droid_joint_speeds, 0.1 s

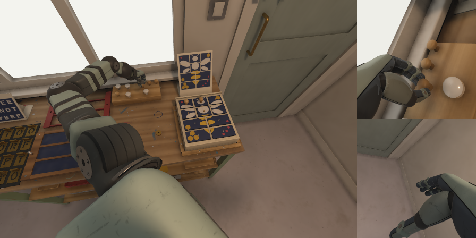R joints 153 -12 -60 123 -57 -9 -17, 430 -356 359, 0 0 -100, 100 0 0, 81, tips 13 -10 103, 18 89 104, 3 90 105, -11 90 102. L joints 145 106 27 76 41 13 -92, 377 656 75, -1 1 -100, -87 -50 1, 15, tips 13 -25 104, 19 -53 105, 5 -52 105, -8 -34 52. Torso joints 796. Base. Head 47 58. Camera 100 53 714, 36 38 -85, 73 -69 0

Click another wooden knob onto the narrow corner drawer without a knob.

[0.00, 0.00, 0.00, 0.00, 0.00, 0.00, 0.00, 0.00, 0.000, 0.000, 0.000, 0.000, 0.000, 0.000, 0.000, 0.000, 0.000, 0.000, 0.000, 0.000, -0.27, 0.02, 0.96, 0.38, 0.73, 0.29, 0.16, 1.00, 0.000, 0.021, 0.011, -0.002, -0.010, 0.001, 0.000, 0.000, 0.000, 0.000, 0.000, 0.000, 0.000, 0.000, 0.000, 0.00, 0.00, 0.00]
